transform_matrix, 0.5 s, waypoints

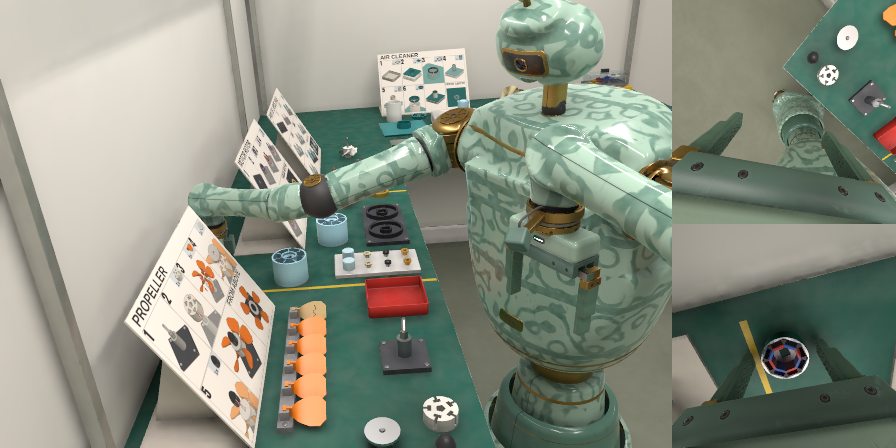R 540 -574 17, 0 0 -100, -47 -88 0, 84. L 291 191 260, 0 0 -100, 0 -100 0, 110. Base. Camera 844 658 716, -41 -81 -42, -87 48 -7
right matrix: 0.882 -0.470 -0.001 0.540 -0.470 -0.882 0.002 -0.574 -0.002 -0.001 -1.000 0.017; gripper: 0.084
left matrix: 1.000 0.000 -0.002 0.291 0.000 -1.000 -0.001 0.191 -0.002 0.001 -1.000 0.260; gripper: 0.110
base: 0.000 0.000 0.000

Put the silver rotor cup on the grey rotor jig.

right matrix: 0.879 -0.476 -0.001 0.540 -0.476 -0.879 0.002 -0.574 -0.002 -0.001 -1.000 0.017; gripper: 0.050
